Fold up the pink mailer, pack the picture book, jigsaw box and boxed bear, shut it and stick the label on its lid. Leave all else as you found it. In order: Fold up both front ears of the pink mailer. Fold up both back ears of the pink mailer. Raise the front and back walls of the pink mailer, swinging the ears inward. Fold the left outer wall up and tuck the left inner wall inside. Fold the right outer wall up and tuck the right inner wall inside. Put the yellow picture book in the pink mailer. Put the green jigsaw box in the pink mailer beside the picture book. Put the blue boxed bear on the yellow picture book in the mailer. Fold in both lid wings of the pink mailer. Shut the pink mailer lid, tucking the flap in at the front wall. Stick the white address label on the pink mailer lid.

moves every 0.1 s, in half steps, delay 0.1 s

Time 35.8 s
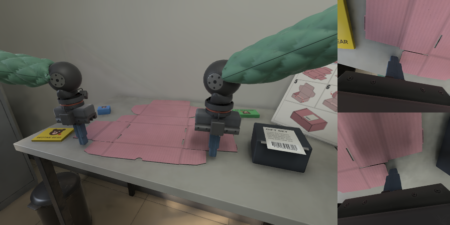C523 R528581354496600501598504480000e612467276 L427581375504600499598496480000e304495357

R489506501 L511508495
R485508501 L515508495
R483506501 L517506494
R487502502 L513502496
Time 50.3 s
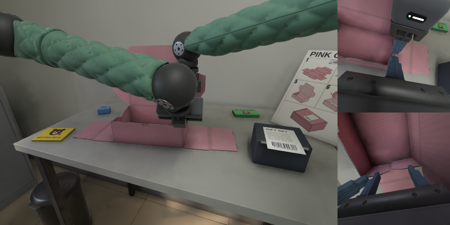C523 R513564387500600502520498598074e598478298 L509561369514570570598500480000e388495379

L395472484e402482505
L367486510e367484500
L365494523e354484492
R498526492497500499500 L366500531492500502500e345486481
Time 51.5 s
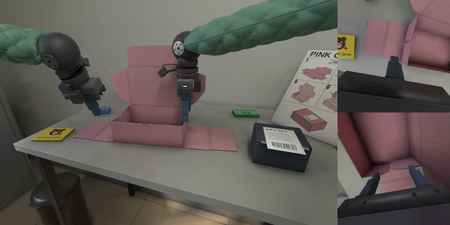C523 R513563387500600501520499598077e598477298 L437558384510592537598498480000e308482361

L407538575463500507500e466502476
L412546580464500508500
L423548575466500507500
L451562550476500505500
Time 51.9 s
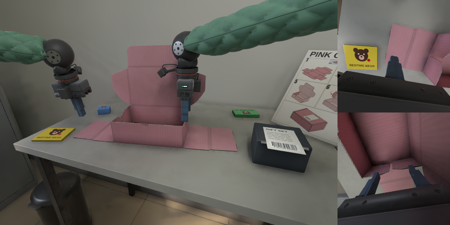C523 R513563387501600501520499598077e598478298 L416566400505599511598497480000e297483353

L482570522
L499548503498500501500e519518513
L502516499e513504509
hold
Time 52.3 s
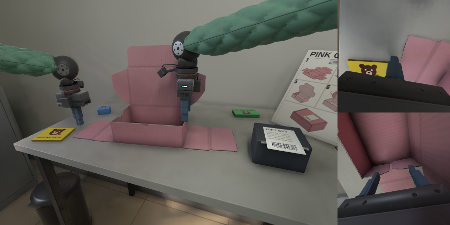C523 R513563387501600501520499598077e598477298 L409579407503600499598497480000e298488354

hold
hold
hold
L504496498
hold
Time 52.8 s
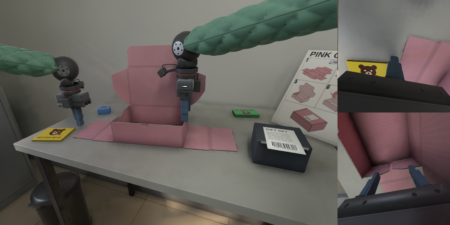C523 R513563387500600501520499598077e598477298 L409579408503600500598497481000e299487354

L504496498
hold
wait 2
L507510497501502502500
L511522495
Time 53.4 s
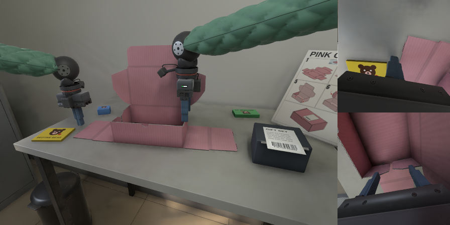C523 R513563387500600501520499598077e598477298 L409579408503600500598497480000e299487354

L513522496
L512510497
L513506496
L518504496
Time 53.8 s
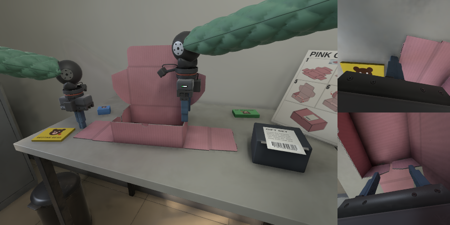C523 R513563387501600501520499598077e598477298 L411582407502600500598498480000e301489356

L518502496
L515496495
L513488496
L515478495
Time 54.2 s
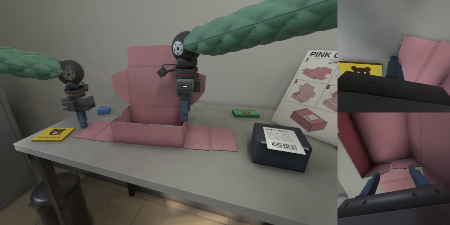C523 R512563387501600501520499598077e598477298 L412582407501600500598499480000e302489357

L520468495499500489500
L525462492496500478500
L529458491493500463500
L533458491490500452500e461514470
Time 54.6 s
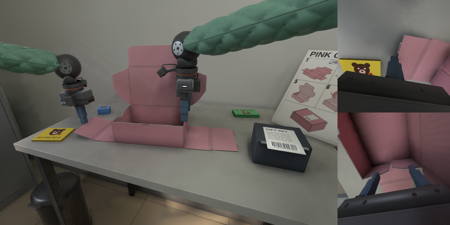C523 R512563387500600501520499598077e598477298 L414576407510599498597490480000e300488355

L544462490490502447500
L552472488490500452500
L556488487493500463500
L554504488495500476500
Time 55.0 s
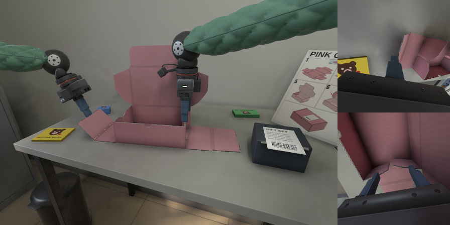C523 R513563386501600501520499598077e598477298 L422568405542590491589457482000e292491349

L546520489
L531524492500500496510
L525510492503500496509
L523492493504498498523e515496513
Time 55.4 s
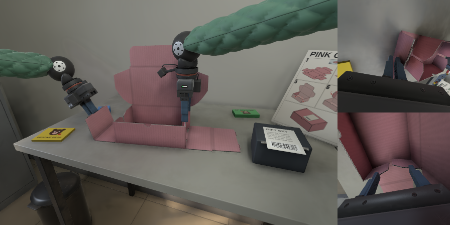C523 R513563387500600502520498598077e598477298 L430572403548587490585451482010e295495350

L525472492510494497500
L530462492518490496540
L535464490522486496540
L540470490524486495540
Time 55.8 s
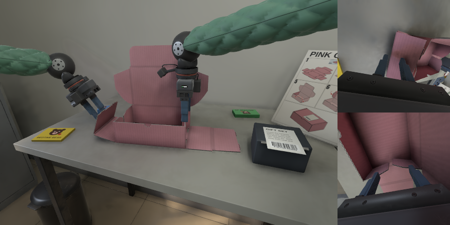C523 R513563387500600502520498598077e598477298 L435567402550586501585451482042e295493351

L544482490523486493529
L548490488523486491515
L549498487521488492500
L545504487518492496500
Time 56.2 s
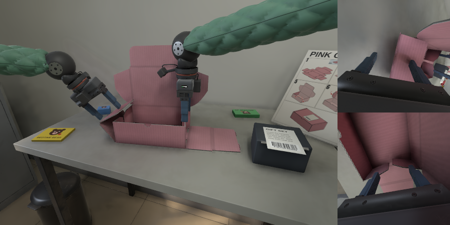C523 R513563387500600502520498598077e598477298 L444564400554582520584449483085e297493352

L541506489512494497500e535518521
L533506491506496499500e532512520
L522504494e520506515
hold
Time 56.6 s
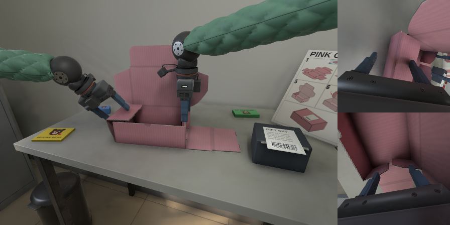C523 R513563387500600502520498598077e598477298 L452566399554579529584449483085e301497355

hold
hold
hold
L517498499499502498478
L532498498499502498465
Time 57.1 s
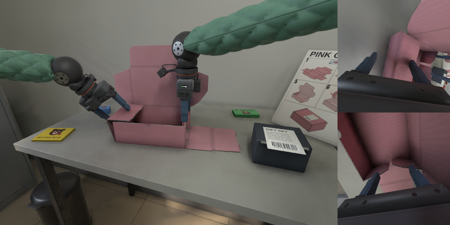C523 R513563387501600502520498598077e598477298 L452566399554579529584449483085e302497355

L534498497
L527498496500500500466
L522500494501500502500
L520500495502500504496
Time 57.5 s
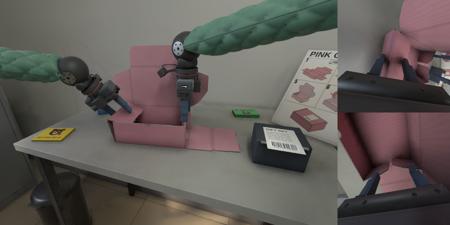C523 R513563387500600502520498598077e598477298 L458566398555578528583447482043e306498358

L513506496503500512500
L509512496505500520500
L507520497506500526497e550488529
L507528497506500531500
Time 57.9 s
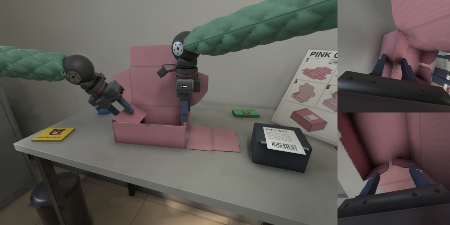C523 R512563387501600502520498598077e598477298 L460566398549582530587455481040e311497361

L508534498507500534500
L505540497507500539500
L504538498507500537500
L504534498507500532500e569496529
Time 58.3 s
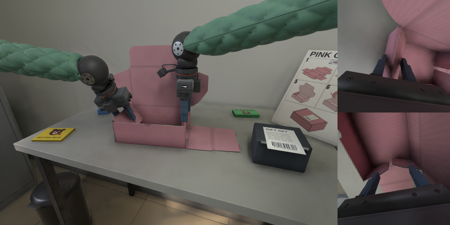C523 R512563387500600502520498598077e598477298 L460572398526590535596480480037e324494368

L502532499505500524503e560498522
L500524500504500518487
L497516499
L495506498499500503464
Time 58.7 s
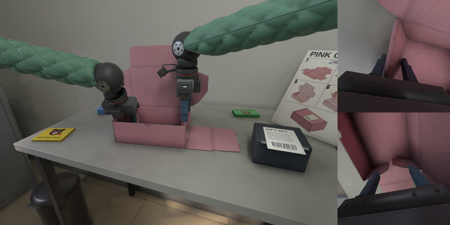C523 R512563387500600502520498598077e598477298 L460578398509592539598499480036e334493372

L497506499
L502502499
L502502499
L498500501
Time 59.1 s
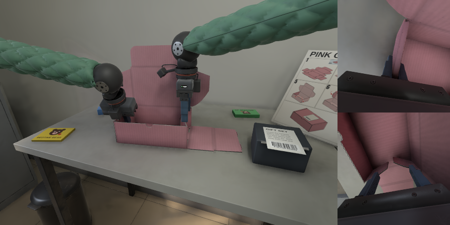C523 R512563387501600502520498598078e598477298 L458578398508592538598500480008e333492372

L496500502
L495500504
L495500504
hold
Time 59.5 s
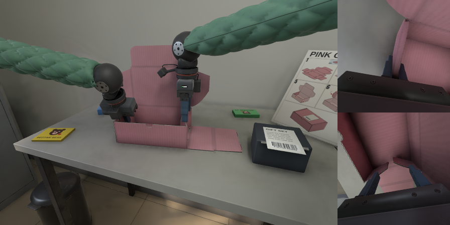C523 R513563387500600502520498598078e598477298 L458578398508592538598500479008e333492372

hold
L495508503
L495516503
L495524503
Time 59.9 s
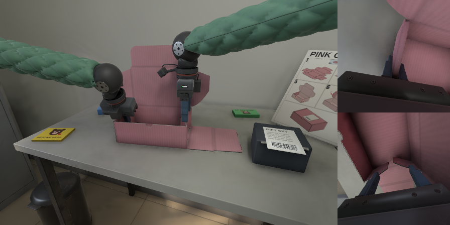C523 R513563387500600502520498598078e598477298 L458578399508592538598500479008e333493372

L495532503502500499506
L495540503
L493546503e504520500
L493550503
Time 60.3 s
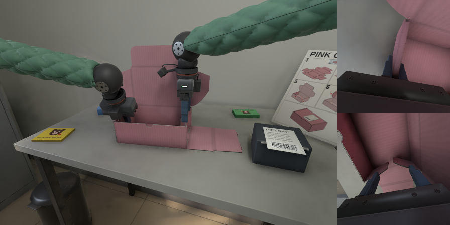C523 R513563387500600502520498598078e598477298 L458578399508592538598500479009e333493372

L493548503501500502510
L494544505504500500503
hold
L495540507
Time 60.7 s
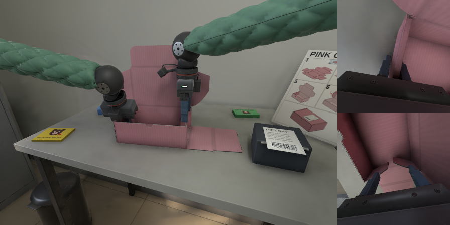C523 R513564387500600501520499598077e597478298 L458580398507593535598500479019e333493372

hold
hold
L495536507511500499495
L495524507
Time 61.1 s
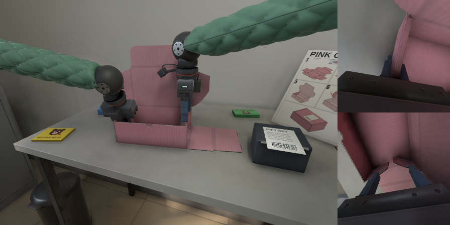C523 R513564387500600501520499598077e597478298 L458581398508594534598500479013e333493372

L495512507
L495510507
hold
L495510507511500499497
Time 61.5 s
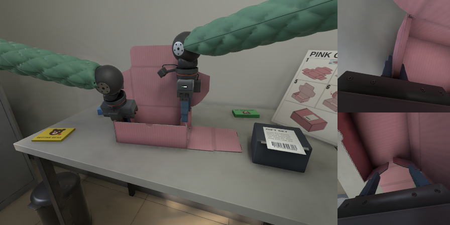C523 R513564387500600501520499598077e598478298 L458580398507594535598500479009e333494372

hold
R501520493497504499500
R504496489496522502500
R510472484496544502460
R533456471498562501460e522480472
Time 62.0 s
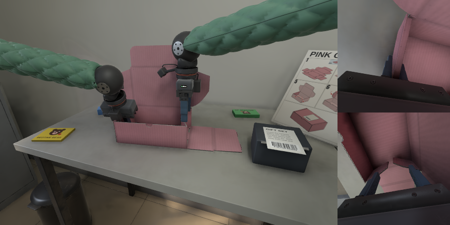C523 R513563386500600501526499597078e598478298 L458580398507594535598500479009e333493372

R555456458500568500460
R577480457498572501460 L496510506
R589504468498574501462
R594520479498574501500e535516448
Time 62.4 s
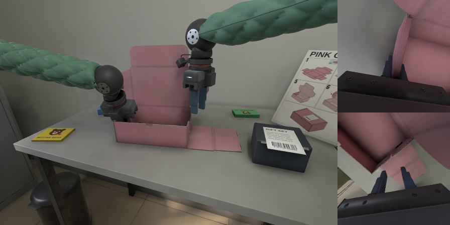C523 R524556379499600500568500573032e606474287 L458580398507593535598500480009e333494372

R592526485499572503500e531514450
R591534490498574501500e526516457
R587540496498574501500
R585542501500574500500
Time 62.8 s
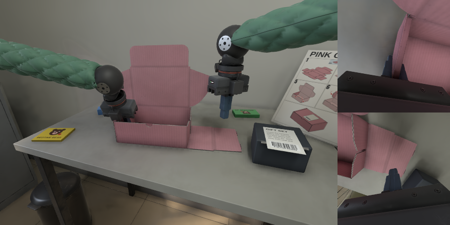C523 R544562375498600500596502527000e614476274 L458580398507593535598500480009e333493372

R578550500500570500500
R547560502500546500500e500528500
R517566503500518500500
R499544503
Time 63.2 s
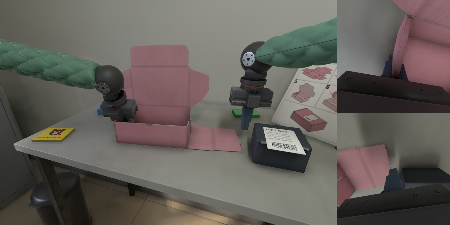C523 R559573376497600500598503481000e617482268 L458580398507593535598500480009e333493372

hold
hold
hold
hold
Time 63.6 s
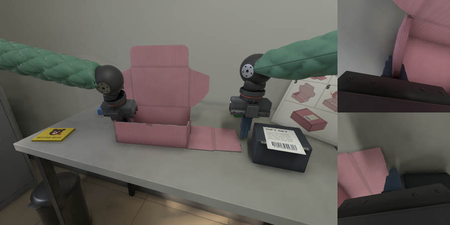C523 R559579376497600500598503480000e617484269 L458580398507594535598500479009e333493372

R497498499 L496510506
R496496500
R495496498
hold
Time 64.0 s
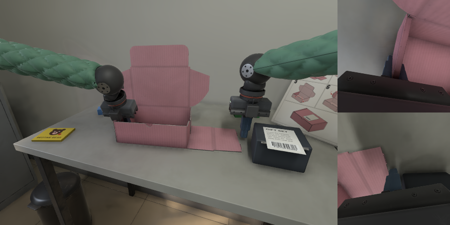C523 R559579376497600501598503480000e617484269 L458580398507594535598500479009e333493372

hold
hold
R499510507
R500520513
R494520512
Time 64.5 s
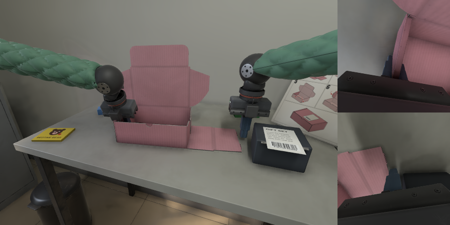C523 R559580377497600501598503480000e616485269 L458580398507593535598500479009e333493372

R488510503
R485504501
R483504501500500500500
R483500501
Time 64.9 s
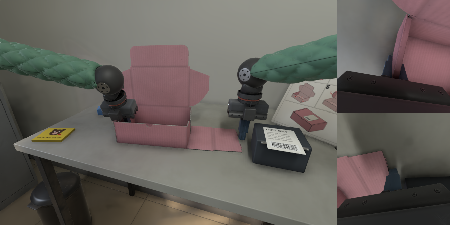C523 R559582378498600501598502480000e615486271 L458580398507593535598500479009e333493372

R483496501
R483488501
R482478500502500504500
R480468501503500512500
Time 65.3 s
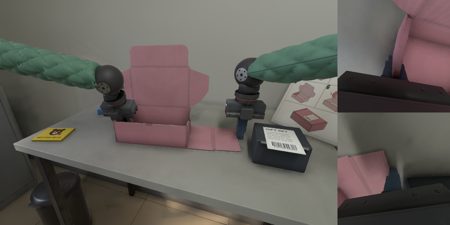C523 R557582379499600500598501479000e615486273 L457580398507594535598501479009e332493372

R477462502506498522500e505500491
R471460505508498536500
R464458508509500547500
R459464511511500550500
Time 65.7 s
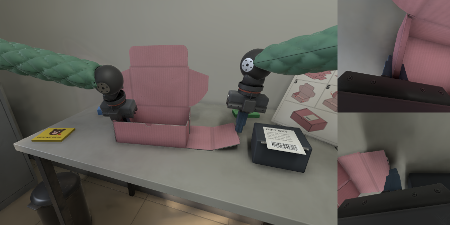C523 R555574379485599503597515480000e617485268 L457580398506594535598501480009e332493371

R451472513510500548500
R445488515509500538500
R443506516505500524500e488528521
R453522514
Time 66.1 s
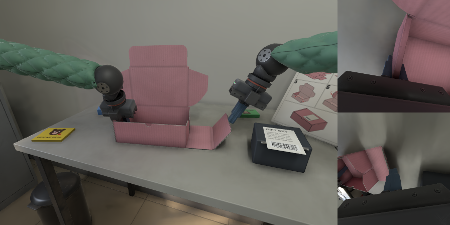C523 R547568382455589509587545482000e619491263 L457580399506594535598501480009e332493371

R466524507502500504510
R470512503504500503509
R475494503504502503529
R477472502511506499500
